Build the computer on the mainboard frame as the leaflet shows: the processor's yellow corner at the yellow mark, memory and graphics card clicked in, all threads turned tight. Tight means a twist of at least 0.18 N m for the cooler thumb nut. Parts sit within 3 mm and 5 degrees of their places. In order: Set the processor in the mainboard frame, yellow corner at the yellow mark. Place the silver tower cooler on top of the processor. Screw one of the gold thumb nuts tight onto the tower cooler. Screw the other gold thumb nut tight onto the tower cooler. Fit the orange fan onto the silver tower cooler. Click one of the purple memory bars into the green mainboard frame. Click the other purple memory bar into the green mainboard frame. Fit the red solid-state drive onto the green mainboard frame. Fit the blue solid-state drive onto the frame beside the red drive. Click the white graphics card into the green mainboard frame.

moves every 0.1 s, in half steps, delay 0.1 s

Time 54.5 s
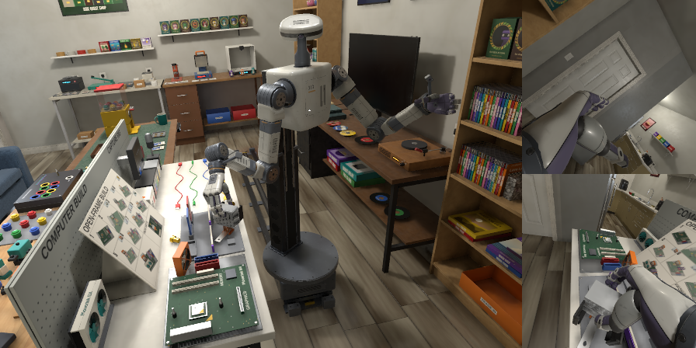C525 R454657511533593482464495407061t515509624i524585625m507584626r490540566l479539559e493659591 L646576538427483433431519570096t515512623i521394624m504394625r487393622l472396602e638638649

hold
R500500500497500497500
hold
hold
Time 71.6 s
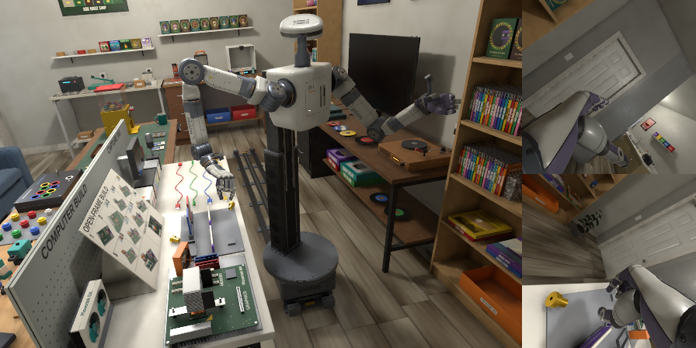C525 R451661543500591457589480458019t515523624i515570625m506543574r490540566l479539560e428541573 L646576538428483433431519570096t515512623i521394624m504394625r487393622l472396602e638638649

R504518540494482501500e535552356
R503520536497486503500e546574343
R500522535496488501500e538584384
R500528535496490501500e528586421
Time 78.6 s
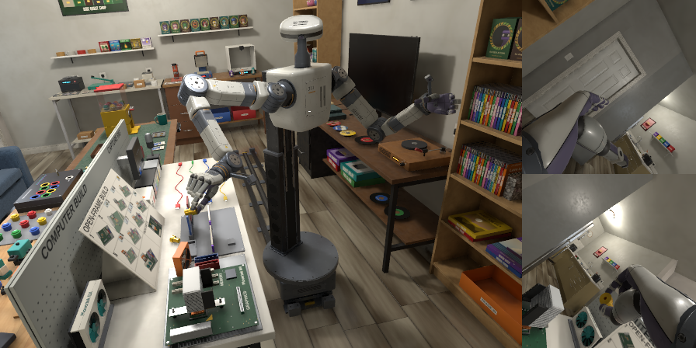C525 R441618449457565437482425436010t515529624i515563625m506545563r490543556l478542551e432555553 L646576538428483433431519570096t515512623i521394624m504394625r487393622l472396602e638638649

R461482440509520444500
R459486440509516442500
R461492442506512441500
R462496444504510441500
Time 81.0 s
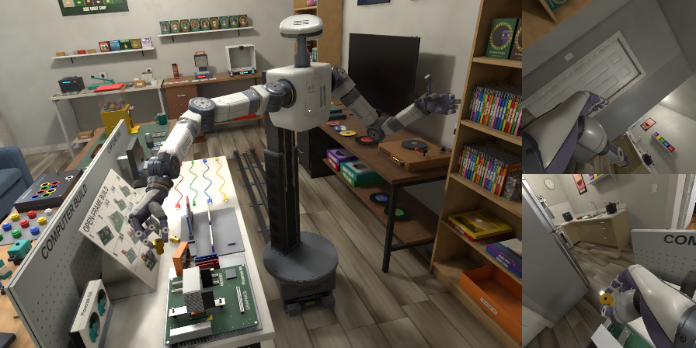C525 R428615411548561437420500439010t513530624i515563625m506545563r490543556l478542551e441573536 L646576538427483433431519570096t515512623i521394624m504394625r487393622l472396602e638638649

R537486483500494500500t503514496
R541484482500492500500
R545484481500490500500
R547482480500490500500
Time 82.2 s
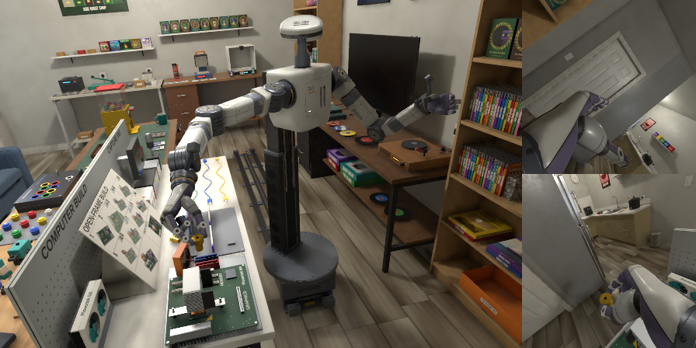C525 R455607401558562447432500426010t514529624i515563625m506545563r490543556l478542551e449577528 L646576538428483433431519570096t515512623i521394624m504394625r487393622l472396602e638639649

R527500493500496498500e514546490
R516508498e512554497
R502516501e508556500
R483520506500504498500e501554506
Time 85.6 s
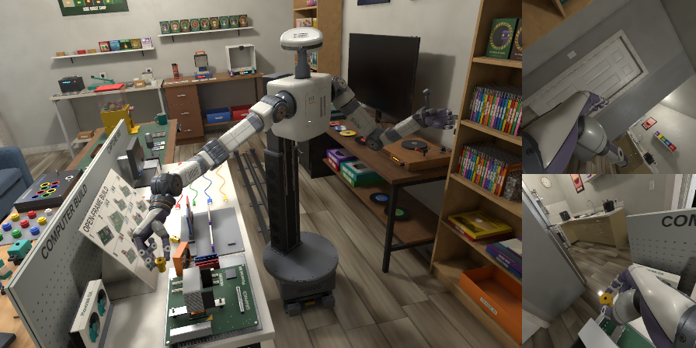C525 R425632413546562436419500441010t514529624i515563625m506545563r490543556l478542551e445614537 L646591538428483433431519570096t515512623i521394624m504394625r487393622l472396602e637652649

R500538500e500542500 L500540500e502542500
R500540500e498542500 L500540500e502542500
R500544500e500544500 L500542500e500544500
R500546500e500544500 L500544500e500544500
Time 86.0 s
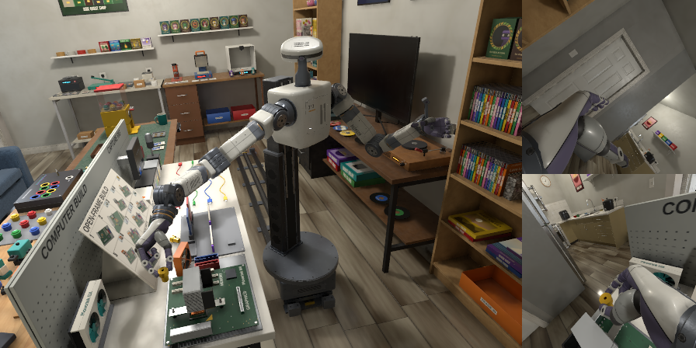C525 R425641413546562436419500441010t515529624i515563625m506545563r490543556l478542551e445625537 L646600538427483433431519570096t515512623i521394624m504394625r487393622l472396602e637663649

R500544500e500544500 L500544500e500544500
R500542500e500544500 L500544500e500544500
R500542500e500544500 L500544500e500544500
R500544500e500544500 L500544500e500544500
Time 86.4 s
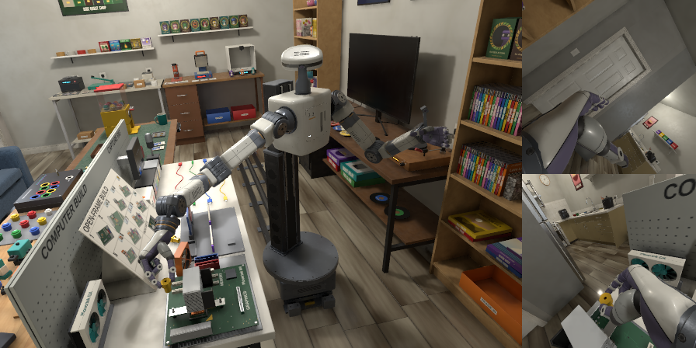C525 R425650413546562436419500441010t515529624i515563625m506545563r490543556l478542551e445633537 L646609538428483433431519570096t515512623i521394624m504394625r487393622l472396602e637672649

R500544500e500544500 L500544500e500544500
R500542500e500544500 L500542500e500542500
R500536500e498540500 L500536500e504540499
R500526500e498534500 L500526500e507534496
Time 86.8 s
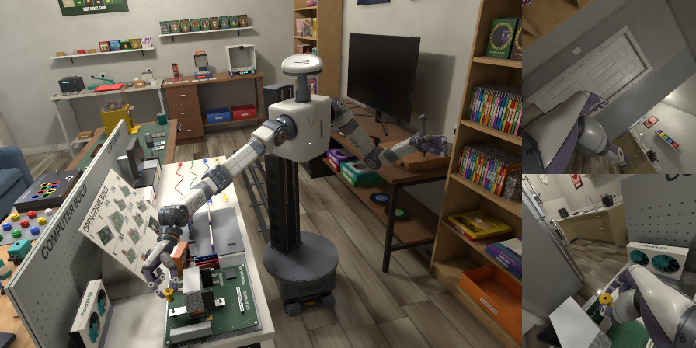C525 R425659413546562436419500441010t515529624i515563625m506545563r490543556l478542551e445642537 L646618538428483433431519570096t515512623i521394624m504394625r487393622l472396602e637681649

R500512500 L500514500
hold
hold
R500502502
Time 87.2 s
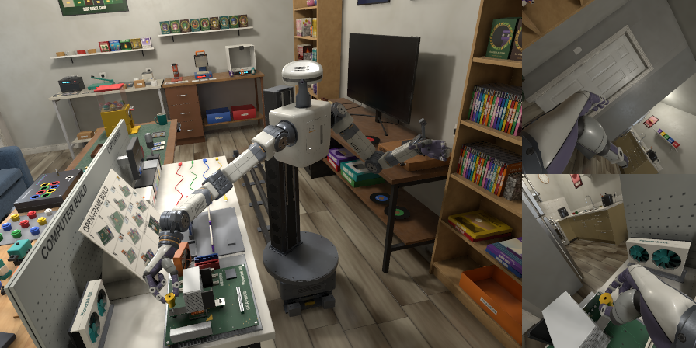C525 R425661412546562436419500441010t515529624i515563625m506545563r490543556l478542551e445645537 L646621538427483433431519570096t515512623i521394624m504394625r487393622l472396602e638683649

hold
hold
R500510498
R500518498
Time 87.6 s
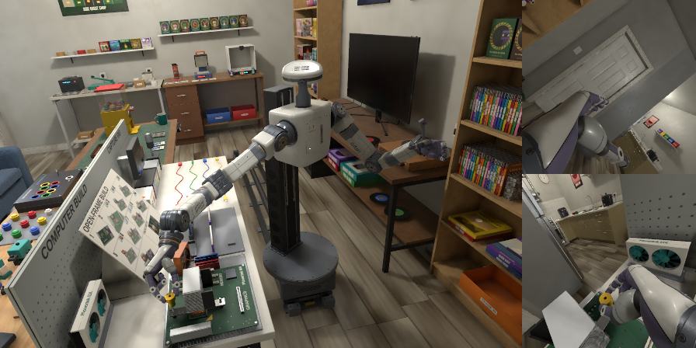C525 R425662413546562436419500441010t515529624i515563625m506545563r490543556l478542551e445645537 L646621538427483433431519570096t515512623i521394624m504394625r487393622l472396602e638683649

R500522498 L500500500
R500518498
R500512500
R500512500t500514496
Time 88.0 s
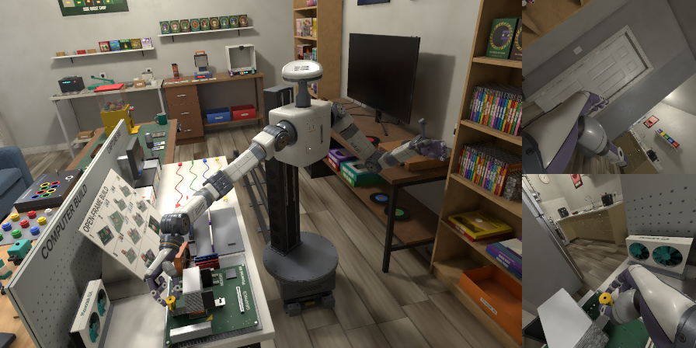C525 R425664412546561436419499441010t516530624i515563625m506545563r490543556l478542551e445646537 L646621538427483433431519570096t515512623i521394624m504394625r487393622l472396602e638683649

hold
hold
hold
R498502500
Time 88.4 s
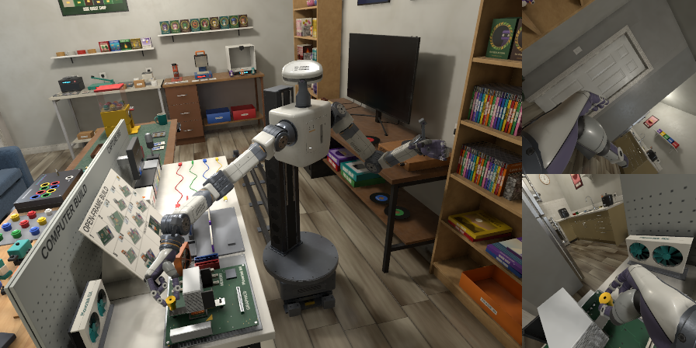C525 R425664412546561436419499441010t516530624i515563625m506545563r490543556l478542551e445646537 L646621538427483433431519570096t515512623i521394624m504394625r487393622l472396602e638683649

R500496500
R501494498
R503496495
R501498498
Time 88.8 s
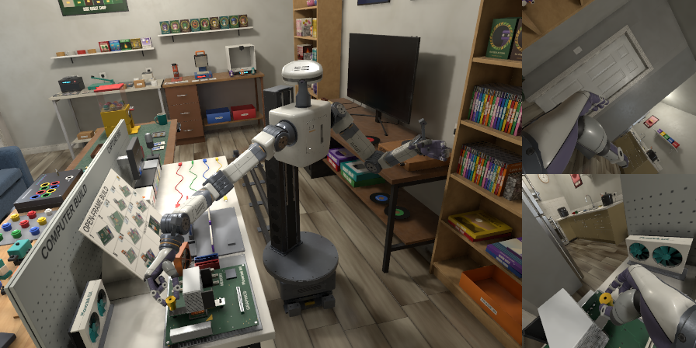C525 R425664412546562436419500441010t515530624i515563625m506545563r490543556l478542551e445645537 L646621538427483433431519570096t515512623i521394624m504394625r487393622l472396602e638683649

R500502500
R500506500
R500508500
R500510500
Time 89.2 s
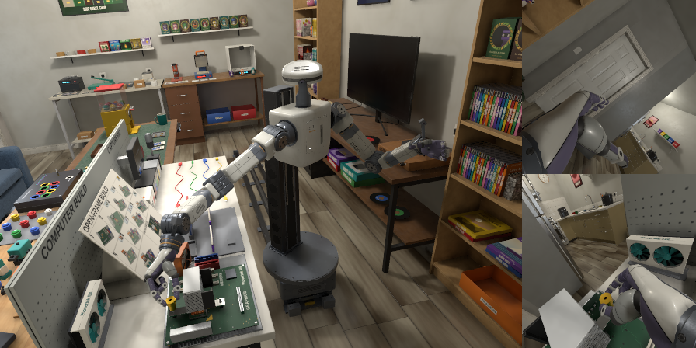C525 R426664412546562436419500441010t515530624i515563625m506545563r490543556l478542551e446645537 L646621538427483433431519570096t515512623i521394624m504394625r487393622l472396602e638683649

R500512500
hold
hold
R498502500
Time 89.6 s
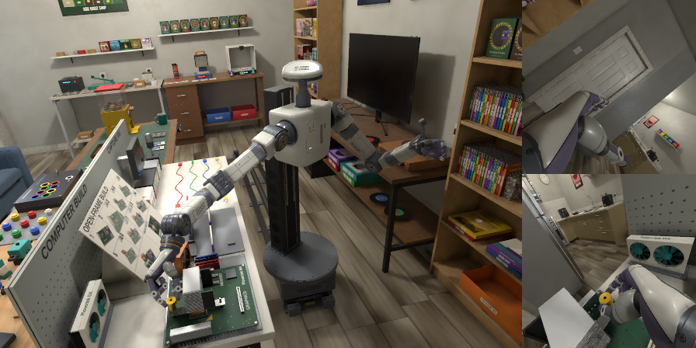C525 R426664412546561436419499441010t516530624i515563625m506545563r490543556l478542551e446645536 L646621538428483433431519570096t515512623i521394624m504394625r487393622l472396602e638683649

R498496500t499514496
R497494503
R495496505 L500500500
R496498507
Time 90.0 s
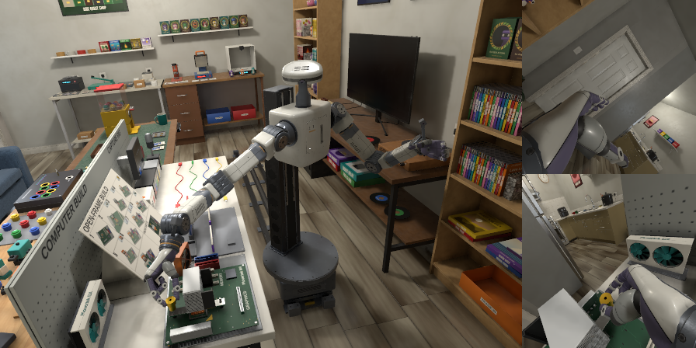C525 R425664412546562436419500441010t514530624i515564625m506545563r490543556l478542551e445645537 L646621538427483433431519570096t515512623i521394624m504394625r487393622l472396602e638683649

R499502504
R500506500
R501508498
R500510500t503513496i502486496
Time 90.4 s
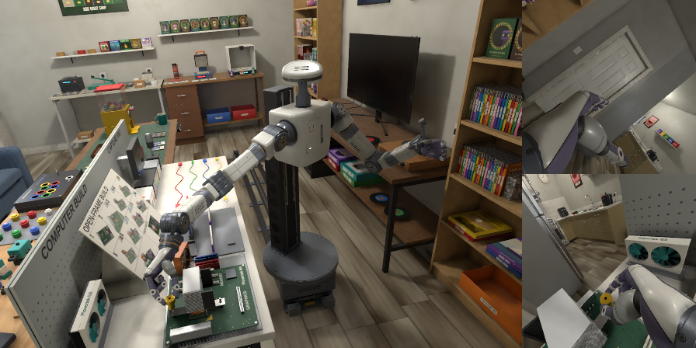C525 R425664413546562436419500441009t513530624i515564625m506545563r490543556l478542551e445646537 L646621538427483433431519570096t515512623i521394624m504394625r487393622l472396602e638683649

R500514500
hold
hold
hold
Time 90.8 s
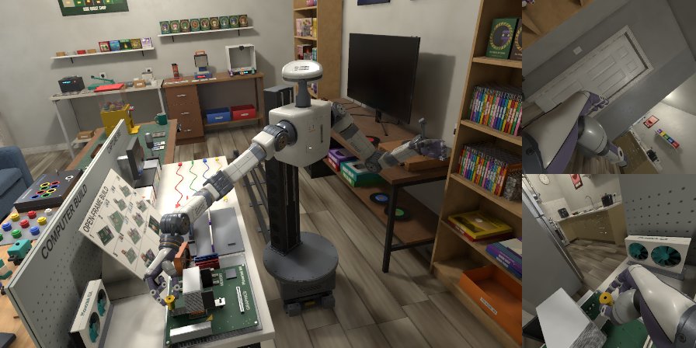C525 R425664413546561436419499441009t515530624i515564625m506545563r490543556l478542551e445646537 L646621538427483433431519570096t515512623i521394624m504394625r487393622l472396602e638683649

R500504498
R501496498
R505496497
R507496496
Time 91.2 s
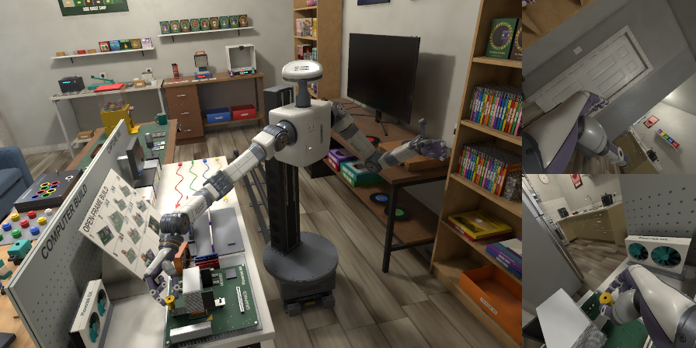C525 R425664413546562436419500441009t515530624i515564625m506545563r490543556l478542551e445646537 L646621538428483433431519570096t515512623i521394624m504394625r487393622l472396602e638683649

R506498499
R502500500
R500506500
R500508500
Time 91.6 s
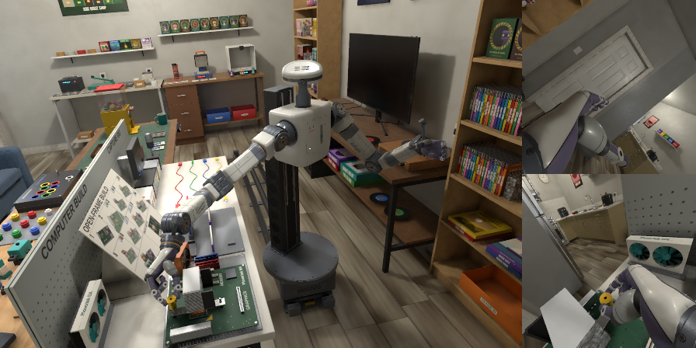C525 R426664412546562436419500441010t515530624i515564625m506545563r490543556l478542551e445646537 L646621538427483433431519570096t515512623i521394624m504394625r487393622l472396602e638683649

R500510500
R500512500
R500514500
hold
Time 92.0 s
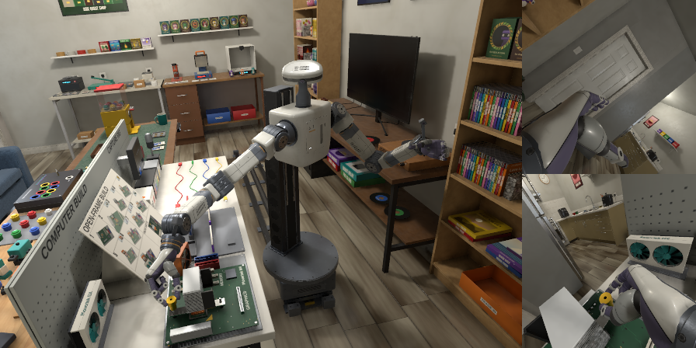C525 R426664412546561436419499441009t516530624i515564625m506545563r490543556l478542551e446646537 L646621538428483433431519570096t515512623i521394624m504394625r487393622l472396602e638683649

hold
R498502500t499513497
R498496500
R496496499
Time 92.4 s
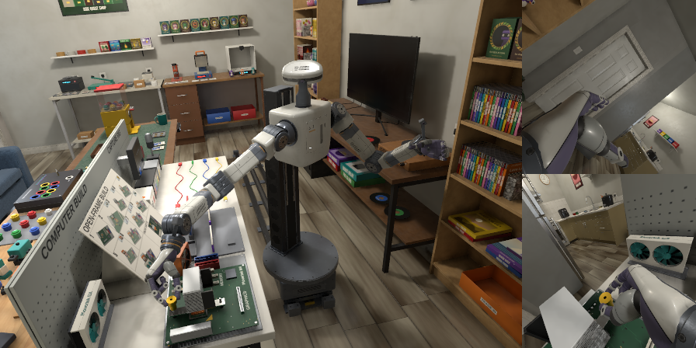C525 R426664412546561436419499441010t515530624i515564625m506545563r490543556l478542551e445646537 L646621538428483433431519570096t515512623i521394624m504394625r487393622l472396602e638683649

R491498498
hold
R496500499
R500504500t502514496
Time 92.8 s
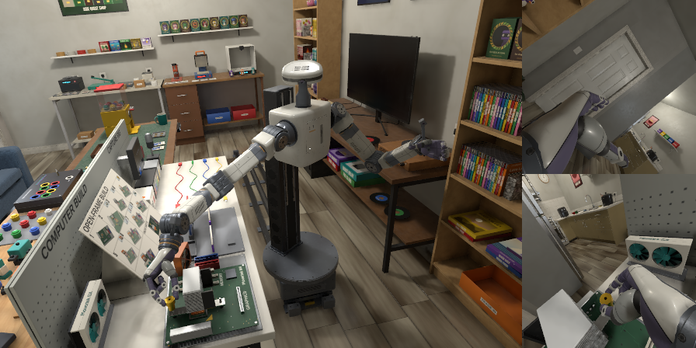C525 R425664412546562436419500441010t513530624i515563625m506545563r490543556l478542551e446645537 L646621538428483433431519570096t515512623i521394624m504394625r487393622l472396602e638683649

R500508500
R500512500
R500514500
hold
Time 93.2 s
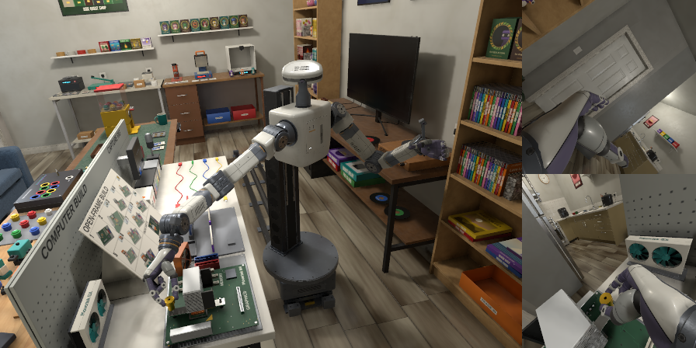C525 R425664412546561436419499441010t514530624i515564625m506545563r490543556l478542551e446646537 L646621538427483433431519570096t515512623i521394624m504394625r487393622l472396602e638683649

hold
R500504498
R500496500
R504496501
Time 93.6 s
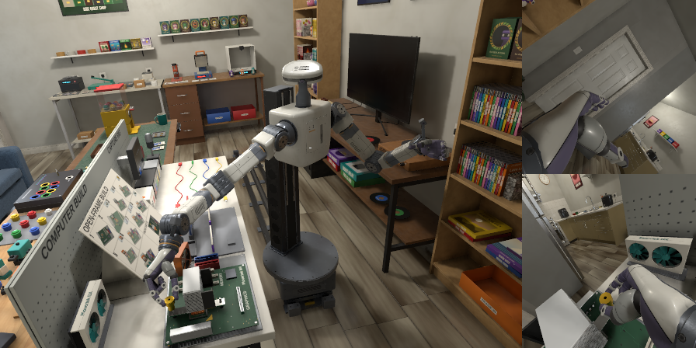C525 R425664412546561436419499441009t515530624i515564625m506545563r490543556l478542551e446646537 L646621538428483433431519570096t515512623i521394624m504394625r487393622l472396602e638683649

R507496504
R505500503
R500502502
R500506500
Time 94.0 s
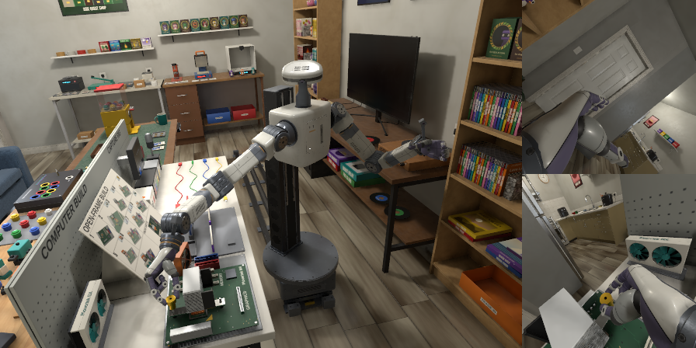C525 R425664413546562436419500441009t514530624i515564626m506545563r490543556l478542551e445646537 L646621538427483433431519570096t515512623i521394624m504394625r487393622l472396602e638683649

R500508500
R500510500
R500514500
Re497498503
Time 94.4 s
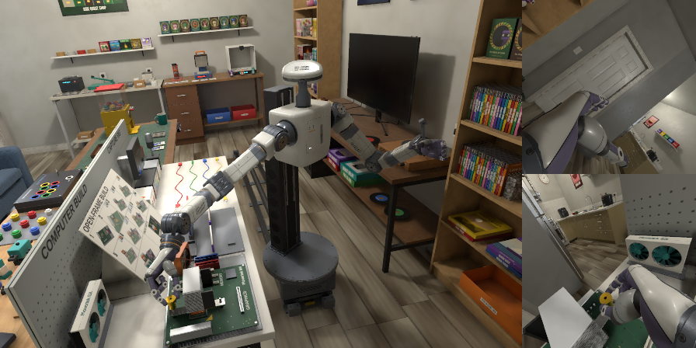C525 R425664413546561436419499441009t514530624i515564626m506545563r490543556l478542551e445647537 L646621538427483433431519570096t515512623i521394624m504394625r487393622l472396602e638683649

hold
hold
hold
R500504498
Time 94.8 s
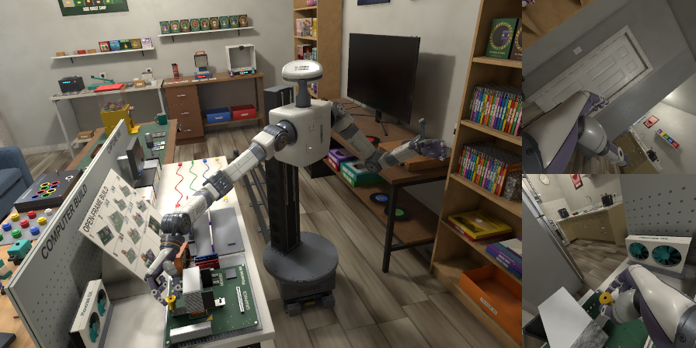C525 R425664413546561436419499441009t515530624i515564626m506545563r490543556l478542551e445646538 L646621538427483433431519570096t515512623i521394624m504394625r487393622l472396602e638683649

R500496498
R499496494
R498498492
hold
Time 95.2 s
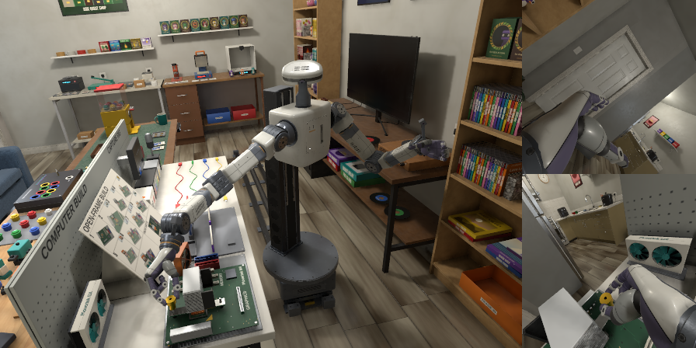C525 R425664412546562436419500441009t514530624i515564626m506545563r490543556l478542551e445645537 L646621538428483433431519570096t515512623i521394624m504394625r487393622l472396602e638683649

R498500499t503513496
R500504500
R500508500
R500510500
